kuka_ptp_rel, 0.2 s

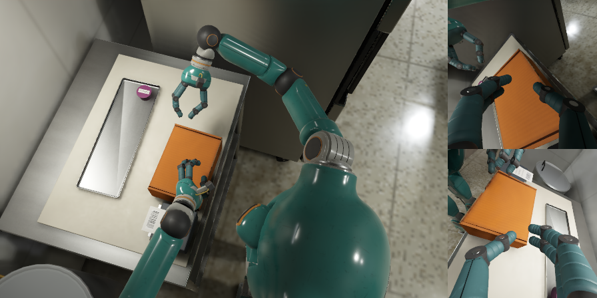R joints 40 60 4 93 109 -99 6, 453 -291 175, 7 75 -65, 89 25 39, 19, tips 0 -18 145, 12 17 146, -12 18 146. L joints 91 46 -73 124 74 -37 59, 350 -125 158, 8 -79 -61, -67 41 -62, 41, tips 0 26 146, 12 -25 147, -12 -39 147. Torso joints 476. Base. Camera 173 194 1186, 12 -37 -92, -95 -32 1

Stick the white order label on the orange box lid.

R: PTP_REL {A1 -1.15, A2 0.62, A3 0.05, A4 2.10, A5 0.26, A6 0.84, A7 4.91}
R: GRIP(19.5)
R: SET_thumb({thumb_x 0.0, thumb_y -4.1, thumb_z 1.9})
R: SET_index({index_x 0.0, index_y 2.5, index_z 1.7})
R: SET_middle({middle_x 0.0, middle_y 2.4, middle_z 1.9})
L: PTP_REL {A1 -1.68, A2 6.41, A3 -0.32, A4 -1.75, A5 10.46, A6 3.44, A7 -17.38}
L: GRIP(38.6)
L: SET_thumb({thumb_x 0.0, thumb_y 3.3, thumb_z 0.0})
L: SET_index({index_x 0.0, index_y -4.5, index_z 0.0})
L: SET_middle({middle_x 0.0, middle_y 0.9, middle_z -0.1})
